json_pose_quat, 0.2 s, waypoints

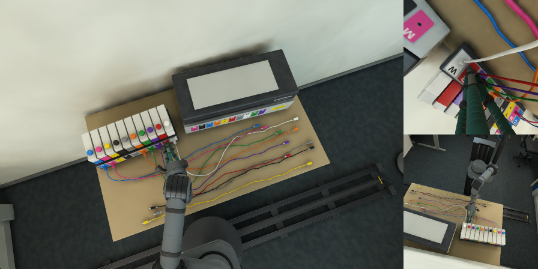R 643 39 68, 90 4 -43, -43 -2 -90, 15. Base. Camera 316 -45 1303, 26 -8 -96, -32 -95 -1
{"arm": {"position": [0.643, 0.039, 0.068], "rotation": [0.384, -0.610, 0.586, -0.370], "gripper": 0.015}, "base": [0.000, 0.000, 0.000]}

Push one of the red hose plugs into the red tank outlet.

{"arm": {"position": [0.642, 0.040, 0.069], "rotation": [0.384, -0.611, 0.586, -0.368], "gripper": 0.027}}
